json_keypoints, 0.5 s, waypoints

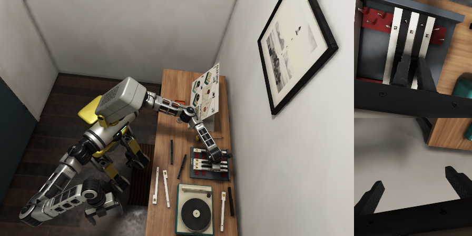R 357 -343 315, 40 -15 -91, 53 84 9, 110. L 627 270 59, 21 14 -97, 55 -83 0, 15. Base. Camera 581 -343 1404, -23 47 -85, 80 59 11
{"right": {"points": [309.8, -324.3, 423.7, 323.0, -397.7, 309.4, 391.6, -287.9, 320.7]}, "left": {"points": [601.3, 252.9, 174.8, 636.9, 255.4, 58.9, 617.4, 284.8, 58.9]}, "base": [0.0, 0.0, 0.000]}

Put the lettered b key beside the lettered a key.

{"right": {"points": [309.9, -324.3, 423.8, 323.1, -397.7, 309.5, 391.7, -287.8, 320.8]}, "left": {"points": [584.8, 227.4, 210.0, 616.3, 223.6, 93.0, 600.3, 255.1, 93.0]}}
